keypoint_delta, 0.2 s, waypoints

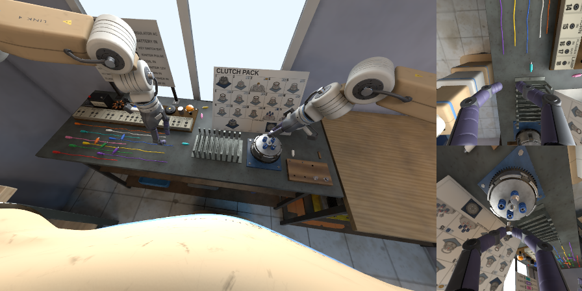R 216 459 356, -27 91 31, -71 3 -70, 7, tips 0 -12 145, 0 11 146. L -196 436 316, 0 100 0, 14 0 99, 23, tips 0 20 146, 0 -20 147. Base. Head 8 57. Camera 1427, 0 84 54, 100 0 0

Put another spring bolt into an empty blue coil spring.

R492516502495494506501493520t500511495i500482492 L500500500t500500500i500500500
